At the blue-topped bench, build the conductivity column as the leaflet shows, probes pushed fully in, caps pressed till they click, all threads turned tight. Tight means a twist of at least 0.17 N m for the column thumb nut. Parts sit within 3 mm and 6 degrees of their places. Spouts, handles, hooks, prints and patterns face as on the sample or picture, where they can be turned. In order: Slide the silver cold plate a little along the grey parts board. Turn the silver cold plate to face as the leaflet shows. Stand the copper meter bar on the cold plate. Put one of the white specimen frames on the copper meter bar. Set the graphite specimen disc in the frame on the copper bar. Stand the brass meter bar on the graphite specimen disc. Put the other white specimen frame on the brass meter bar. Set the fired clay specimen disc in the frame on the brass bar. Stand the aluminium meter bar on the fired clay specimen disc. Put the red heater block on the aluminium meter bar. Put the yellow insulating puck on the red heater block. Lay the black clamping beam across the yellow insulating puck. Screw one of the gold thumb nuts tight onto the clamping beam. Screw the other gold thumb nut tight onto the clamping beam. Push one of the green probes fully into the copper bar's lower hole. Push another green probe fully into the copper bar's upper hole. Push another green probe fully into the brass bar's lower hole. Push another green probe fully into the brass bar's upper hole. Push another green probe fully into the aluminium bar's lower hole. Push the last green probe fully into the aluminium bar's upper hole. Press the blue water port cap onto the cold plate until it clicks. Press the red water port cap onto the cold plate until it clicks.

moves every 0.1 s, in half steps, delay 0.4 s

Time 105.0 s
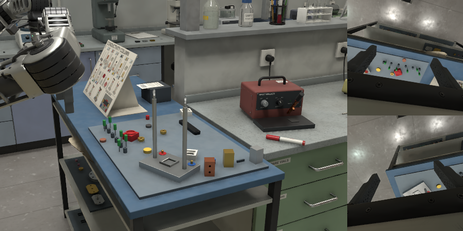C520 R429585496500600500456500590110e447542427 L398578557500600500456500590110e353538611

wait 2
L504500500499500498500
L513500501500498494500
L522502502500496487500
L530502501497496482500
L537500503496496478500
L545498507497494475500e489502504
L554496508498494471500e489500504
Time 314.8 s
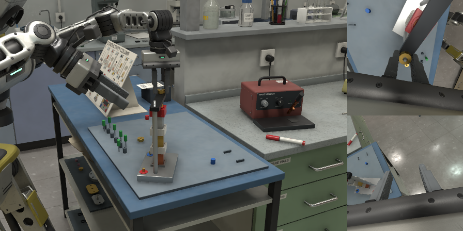C520 R475568455578562509511500401055e389554396 L490591546500600500401500484023e445544601

L500500500500522500500
L500500500500542500500
L500500500500534500500
L500500500500514500504
hold
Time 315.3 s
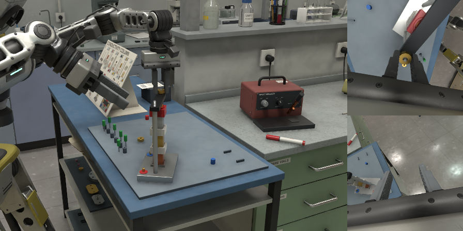C520 R475568455578562509511500401055e389554396 L490591546500600500404500474022e444543601

hold
hold
L500500500500502500500
hold
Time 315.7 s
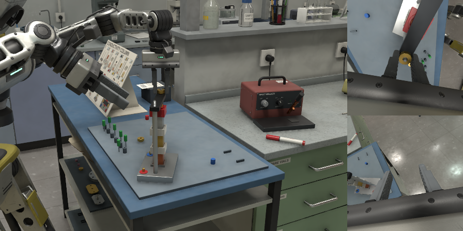C520 R475568455578562509511500401055e389554396 L490591546500600500400500493023e445544601

hold
L500500500500526500490
L500500500500544500500
L500500500500534500500
L500500500500514500500
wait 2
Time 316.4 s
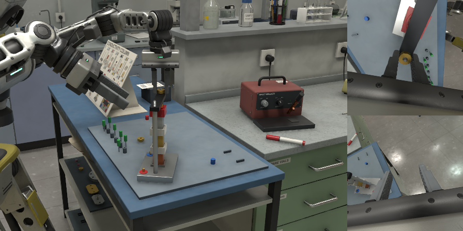C520 R475568455578562509511500401055e389554396 L490591546500600500400500504024e445544601

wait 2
L500500500500542500500
L500500500500582500500
L500500500500598500500
L500500500500598500494
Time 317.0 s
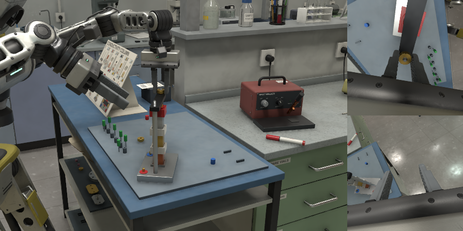C520 R475568455578562509511500401055e389554396 L490591546500600500401500514024e445545601

L500500500500600500500
L500500500500470500500
hold
L500500500500458500492
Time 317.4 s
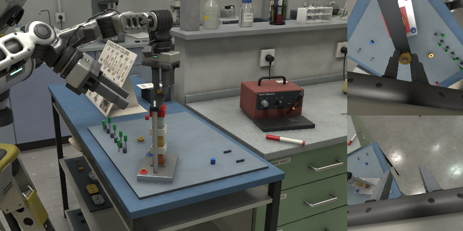C520 R475568455578562509511500401055e389554396 L490591546500600500424500564023e445546601

hold
hold
L500500500500524500500
L500500500500544500500
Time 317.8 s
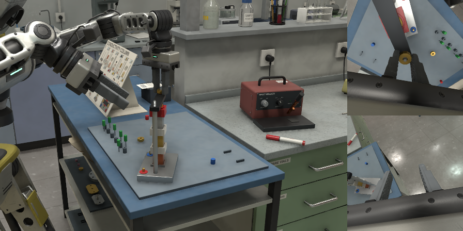C520 R475568455578562509511500401055e389554396 L490591546500600500421500561023e446547601

L500500500500536500504
hold
L500500500500504500500
hold
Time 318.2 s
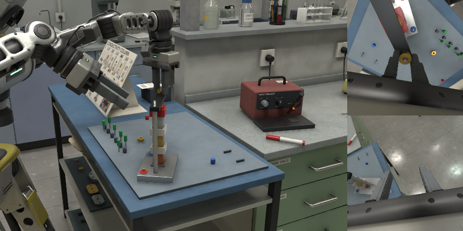C520 R475568455578562509511500401055e389554396 L490591546500600500428500569023e446547601

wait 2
L500500500500542500500
L500500500500584500500
L500500500500600500500e500502500
L500500500500600500500
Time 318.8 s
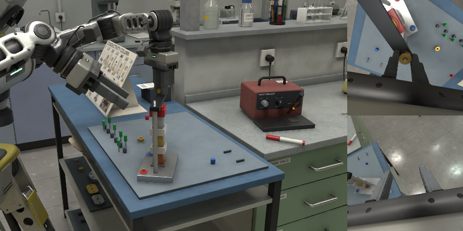C520 R475568455578562509511500401055e389554396 L490591546500600500435500576024e446548601

L500500500500600500500
L500500500500602500500
L500500500500602500500
L500500500502594499500
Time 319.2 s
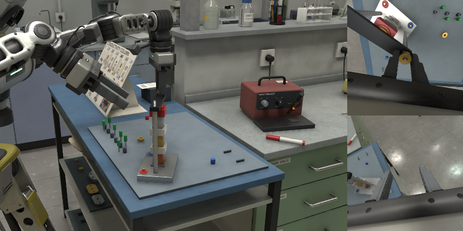C520 R475568455578562509511500401055e389554396 L490591546500600500478500598023e446548601

L500500500502558499500
L500500500500524500500
hold
hold
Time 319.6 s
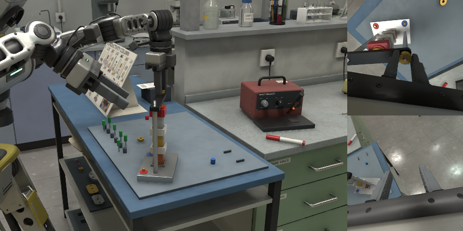C520 R475568455578562509511500401055e389554396 L490591546500600500550500587023e447550601

L500500500500500500510
L500500500500500500509
hold
hold
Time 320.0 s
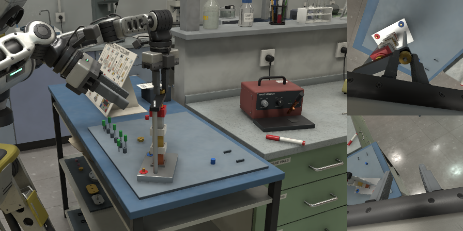C520 R475568455578562509511500401055e389554396 L490591546500600500570500571023e447551601

L500500500500494500500
L500500500500458500500
L500500500500416500500e496490501
L500500500500396500500
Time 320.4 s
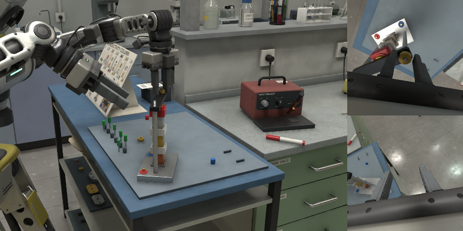C520 R475568455578562509511500401055e389554396 L490591546500600500570500572032e447551601

L500500500500394500500
L500500500500394500500
L500500500500394500500
L500500500500392500500
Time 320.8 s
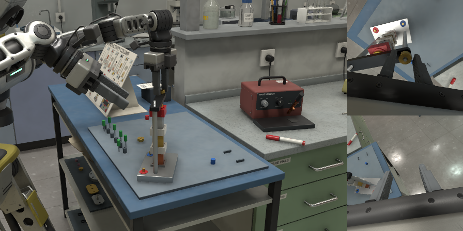C520 R475568455578562509511500401055e389554396 L490591546500600500545500589032e447550601

L500500500500392500500e496488501
L500500500499394498500
L499500498499394498500
L500500500498392501500
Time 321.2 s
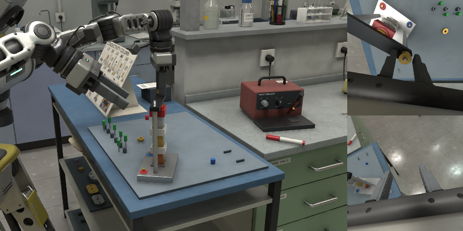C520 R475568455578562509511500401055e389554396 L490591546500600500468499595032e446549601

L500500500498392501500e496486500
L501500502500394500500
L500500500500394500500
L500500500500394500500
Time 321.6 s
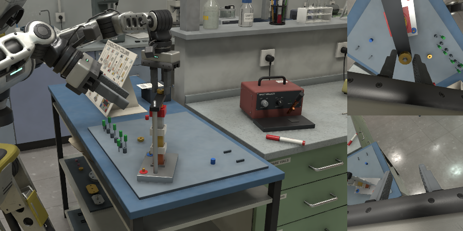C520 R475568455578562509511500401055e389554396 L490591546500600500410500544032e446546601

L500500500500394500500
L500500500500392500500
L500500500500392500500e493482498
L500500500500394500500
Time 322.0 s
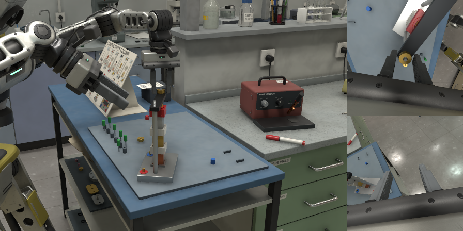C520 R475568455578562509511500401055e389554396 L490591546500600500406500467032e445544601

L499498498500394500500
L500500500500392500500
L500500500500400500500
L500502500500438500500
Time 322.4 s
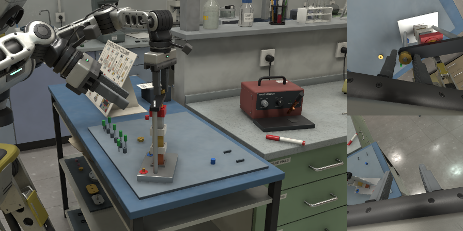C520 R475568455578562509511500401055e389554396 L490591546500600500458500409032e444541601

L500502500500476500500
hold
hold
L500500500500502500486
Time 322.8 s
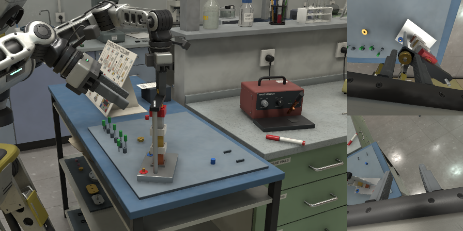C520 R475568455578562509511500401055e389554396 L490591546500600500533500405032e443539600

hold
hold
hold
hold
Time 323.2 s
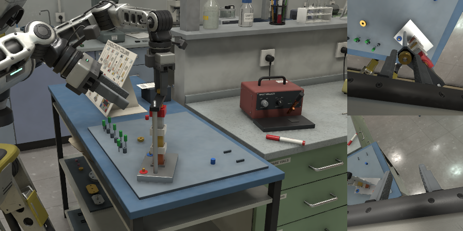C520 R475568455578562509511500401055e389554396 L490591546500600500543500409032e443538600

L500500500500500500493
L500500500500500500504
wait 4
L500500500500544500500
L500500500500586500500
L500500500500604500500
L500500500500500500500
hold
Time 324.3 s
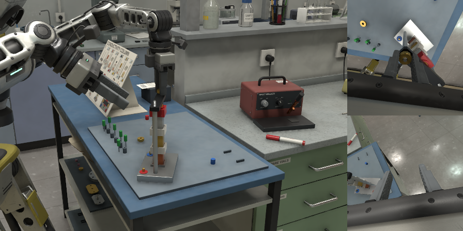C520 R475568455578562509511500401055e389554396 L490591546500600500539500408023e443538600

hold
hold
hold
L500500500500504500504
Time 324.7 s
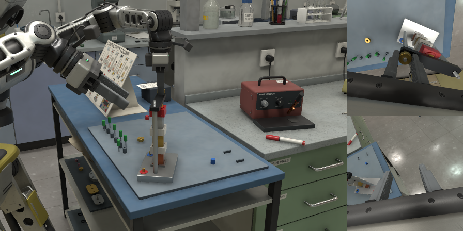C520 R475568455578562509511500401055e389554396 L490591546500600500512500401023e444541601

L500500500500524500500
L500500500500542500500
L500500500500534500500
hold
L500500500500504500500
hold
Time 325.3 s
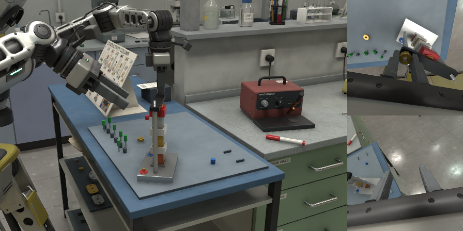C520 R475568455578562509511500401055e389554396 L490591546500600500507500400023e444541601

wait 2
L500500500500526500490
L500500500500544500500
L500500500500534500500
hold
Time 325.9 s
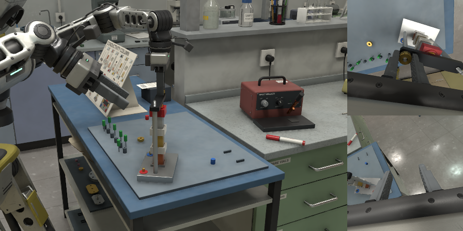C520 R475568455578562509511500401055e389554396 L490591546500600500493500400024e444541601

hold
hold
hold
L500500500500546500504
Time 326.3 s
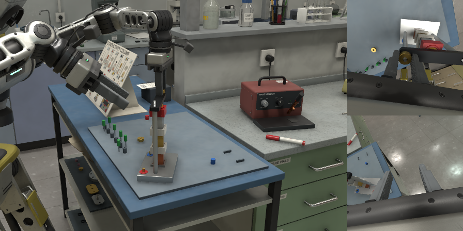C520 R475568455578562509511500401055e389554396 L490591546500600500473500404024e444542601

L500500500500590500500
L500500500500606500500e503506501
L500500500500608500500
R500500500 L500500500500500500500
hold
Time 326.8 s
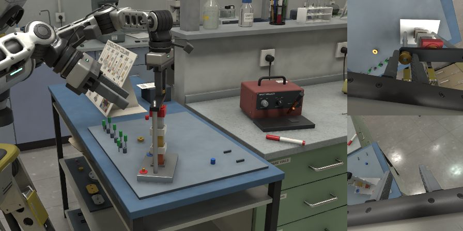C520 R475568455578562509511500401055e389554396 L490591546500600500460500408023e444542601

hold
hold
hold
L500500500500504500500
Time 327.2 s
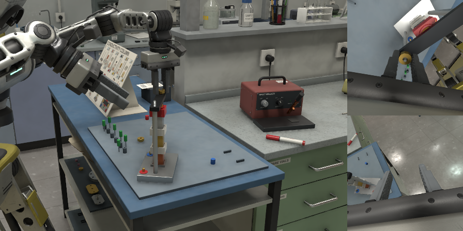C520 R475568455578562509511500401055e389554396 L490591546500600500421500438024e445544601

L500500500500524500500
L500500500500542500500
L500500500500532500500
L500500500500514500500
hold
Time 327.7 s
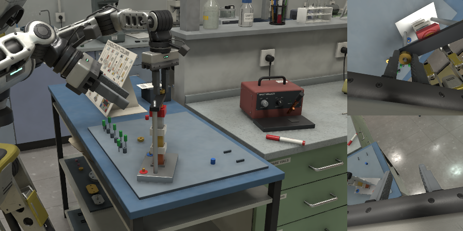C520 R475568455578562509511500401055e389554396 L490591546500600500427500432024e445543601

hold
L500500500500546500500
L500500500500592500500
L500500500500610500500
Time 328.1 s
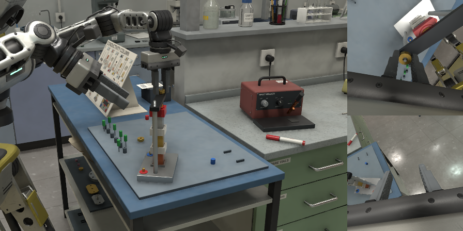C520 R475568455578562509511500401055e389554396 L490591546500600500416500446024e445544601

L500500500500606500500
L500500500500482500500
hold
hold
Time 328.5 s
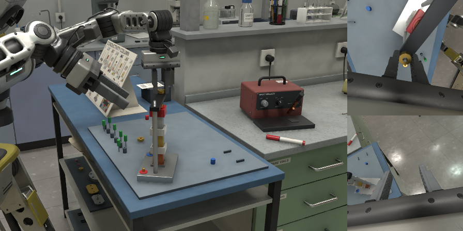C520 R475568455578562509511500401055e389554396 L490591546500600500401500486023e445545601

hold
hold
L500500500500524500500
L500500500500544500500
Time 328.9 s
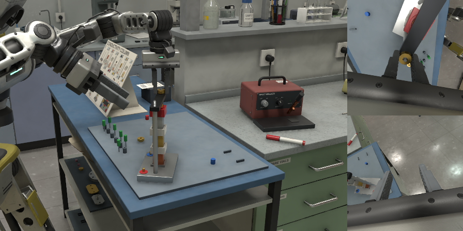C520 R475568455578562509511500401055e389554396 L490591546500600500401500487023e446546602

L500500500500536500500
hold
hold
L500500500500524500490
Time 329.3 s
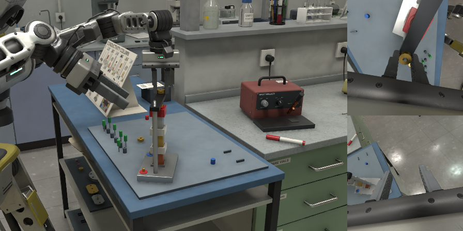C520 R475568455578562509511500401055e389554396 L490591546500600500400500498024e446546602

L500500500500544500500
L500500500500534500500
hold
hold
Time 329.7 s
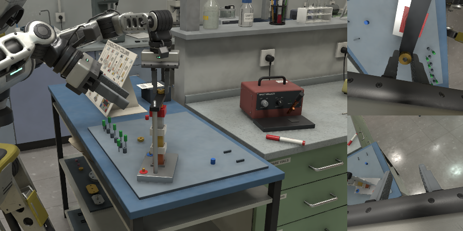C520 R475568455578562509511500401055e389554396 L490591546500600500400500510024e446547602

hold
hold
L500500500500546500504
L500500500500592500500
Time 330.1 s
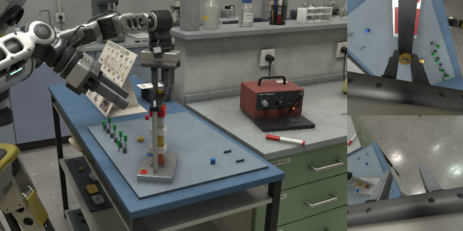C520 R475568455578562509511500401055e389554396 L490591546500600500404500529023e446548602

L500500500500610500500e500502500
L501500502502612499500
L500500500502614499500
L500500500500608500500
L500500500500580500500
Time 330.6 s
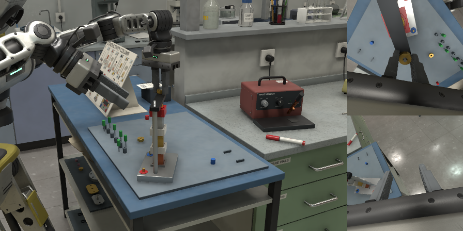C520 R475568455578562509511500401055e389554396 L490591546500600500424500565024e446549602

L500500500500554500500
L500500500500542500500
L500500500500540500500
L500500500500538500500
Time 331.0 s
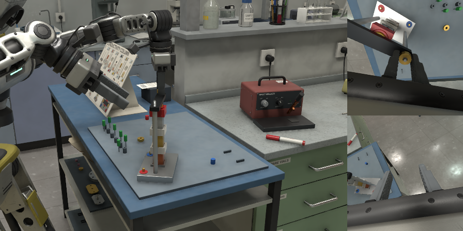C520 R475568455578562509511500401055e389554396 L490591546500600500493500600024e446550602

L500500500500542500500
L500500500500568500500
L500500500500588500500
L500500500500562500500
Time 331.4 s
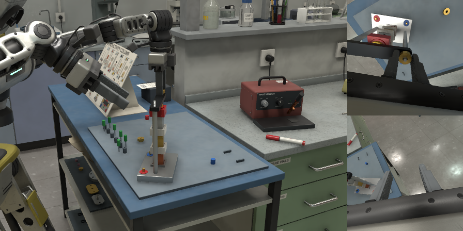C520 R475568455578562509511500401055e389554396 L490591546500600500523500597024e447551602

hold
L500500500500506500500
hold
hold
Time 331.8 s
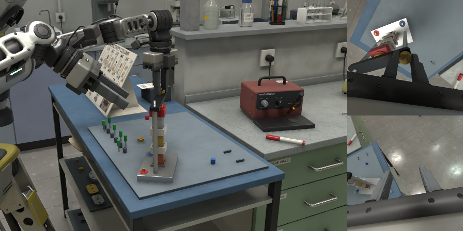C520 R475568455578562509511500401055e389554396 L490591546500600500567500575024e447552602

L500500500500502500510
L500500500500502500509
L500500500500494500500
L500500500500456500500
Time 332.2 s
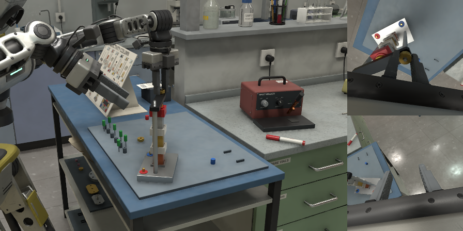C520 R475568455578562509511500401055e389554396 L490591546500600500570500572023e447552601

L500500500500416500500e496486501
L500500500500398500500
L500500500500394500500
L500502500500394500500
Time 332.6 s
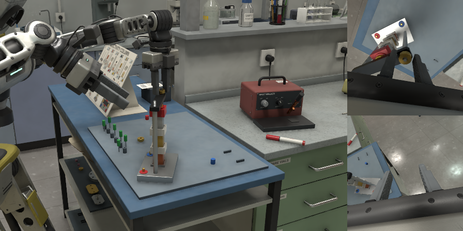C520 R475568455578562509511500401055e389554396 L490591546500600500566500575032e447552601

L500500500500394500500
L500500500500392500500
L500500500500392500500
L500500500500394500500
